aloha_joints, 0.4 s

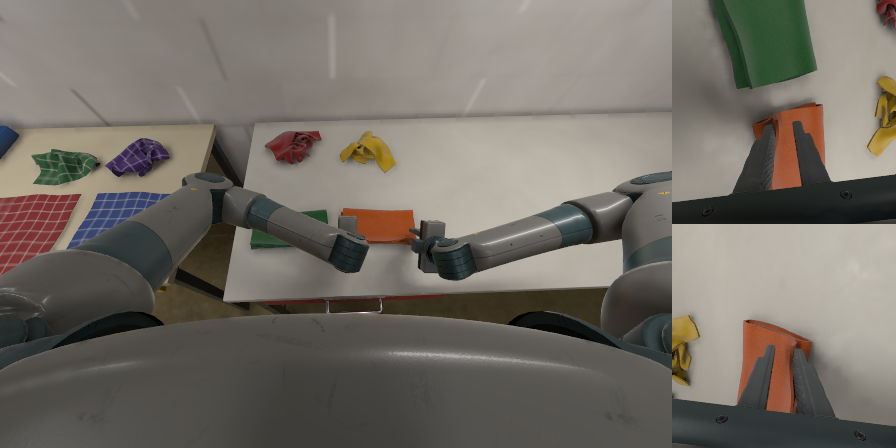R joints 64 50 -123 139 2 -84 21, 432 -247 872, 58 -1 -81, -81 2 -58, 24. L joints 55 11 -106 121 16 -104 20, 446 -33 873, 58 -2 -82, 82 -1 58, 24. Torso joints 840. Base. Head 0 62. Camera 119 -2 1546, 47 0 -88, 0 -100 0
[0.965, 0.186, -1.857, 2.113, 0.283, -1.809, 0.354, 0.19, 1.120, 0.876, -2.152, 2.419, 0.031, -1.462, 0.370, 0.19, 0.840, 0.000, 0.000, 0.000, -0.001, 1.082]

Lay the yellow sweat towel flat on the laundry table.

[0.987, 0.194, -1.801, 2.159, 0.346, -1.853, 0.355, 0.19, 1.167, 0.880, -2.105, 2.468, 0.146, -1.497, 0.368, 0.19, 0.841, 0.000, 0.000, 0.000, -0.001, 1.081]
